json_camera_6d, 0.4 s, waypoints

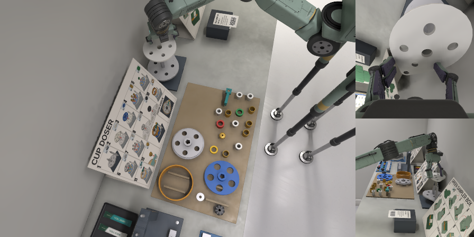R -64 -335 961, -2 -5 100, -95 31 0, 90. Base. Camera 961, -7 -38 -92
{"arm": {"position": [-0.064, -0.335, 0.961], "rotation": [0.307, 0.950, 0.051, -0.951, 0.308, -0.002], "gripper": 0.090}, "base": [0.000, 0.000, 0.000]}

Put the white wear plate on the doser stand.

{"arm": {"position": [-0.061, -0.307, 1.029], "rotation": [0.304, 0.951, 0.048, -0.952, 0.305, -0.010], "gripper": 0.078}, "base": [0.000, 0.000, 0.000]}
